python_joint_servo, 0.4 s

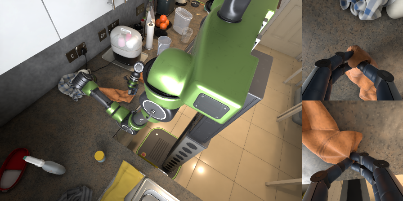R joints -17 -6 109 37 -87 113, 410 -49 953, 0 0 -100, -4 -100 0, 0, tips 0 -8 145, 12 3 146, -12 3 146. L joints 0 14 100 38 -89 113, 595 150 1048, 17 0 -99, 31 -95 6, 0, tips 0 8 145, 12 -6 147, -12 -4 147. Torso joints 774. Base. Camera 3 482 1903, 23 -49 -84, -84 -54 9
right.servo_j([-0.299, -0.107, 1.899, 0.654, -1.526, 1.971])
right.gripper.move(0.000)
right.move_thumb(0.000, -0.008, 0.145)
right.move_index(0.012, 0.003, 0.146)
right.move_middle(-0.012, 0.003, 0.146)
left.servo_j([-0.007, 0.237, 1.753, 0.658, -1.559, 1.977])
left.gripper.move(0.000)
left.move_thumb(0.000, 0.008, 0.145)
left.move_index(0.012, -0.006, 0.147)
left.move_middle(-0.012, -0.004, 0.147)
torso.move(0.774)
base.move(0.000, 0.000, 0.000)

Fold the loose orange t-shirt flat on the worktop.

right.servo_j([-0.244, -0.133, 1.926, 0.667, -1.562, 1.930])
right.move_thumb(0.000, 0.020, 0.127)
right.move_index(0.012, -0.018, 0.134)
right.move_middle(-0.012, -0.020, 0.133)
left.servo_j([-0.008, 0.290, 1.583, 0.654, -1.451, 1.918])
left.move_thumb(0.000, -0.021, 0.127)
left.move_index(0.012, 0.018, 0.134)
left.move_middle(-0.012, 0.019, 0.134)
